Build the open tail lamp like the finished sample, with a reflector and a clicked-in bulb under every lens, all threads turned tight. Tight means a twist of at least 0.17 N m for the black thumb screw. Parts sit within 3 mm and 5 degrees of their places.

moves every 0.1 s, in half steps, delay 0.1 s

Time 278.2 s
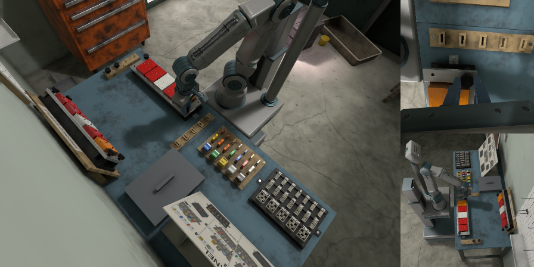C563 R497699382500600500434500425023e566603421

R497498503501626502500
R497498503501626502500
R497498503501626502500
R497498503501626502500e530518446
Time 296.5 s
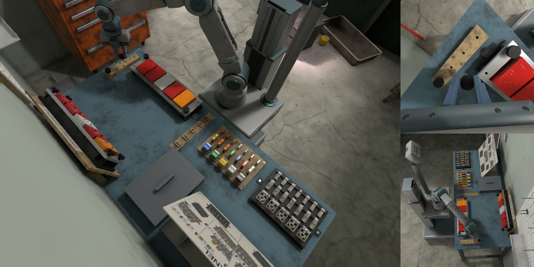C563 R421692445500600500599500513024e507612439

R552514493500408500500
R543512495500430500500
R523506496500464500500
R504502499
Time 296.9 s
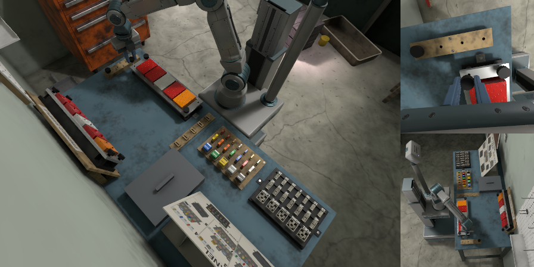C563 R430695444500600500576500565024e515609440

hold
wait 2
R500502500
R498504501
R497508500
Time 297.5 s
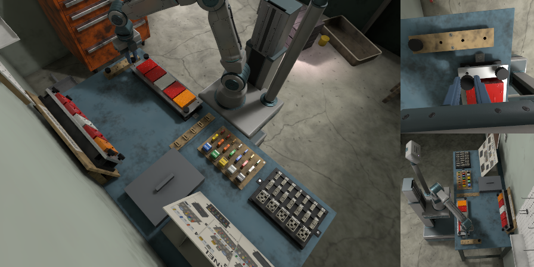C563 R432695444500600500569500572024e515609440

R497510500
R500512500
R503512500
R503512500
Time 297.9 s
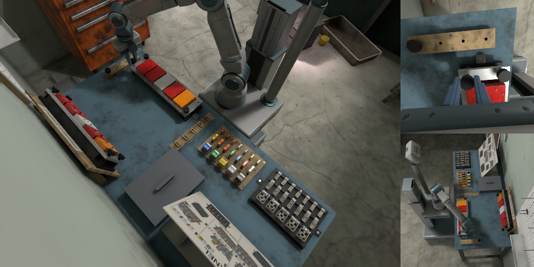C563 R431697444500600500570500572024e514609440

R500512500
R500512500
R500512500
R500510500
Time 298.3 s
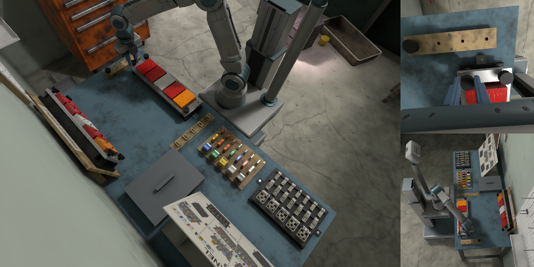C563 R432699444500600500570500572024e514609440

R500506500
hold
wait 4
R499502498500498500510
R499502498500498500507
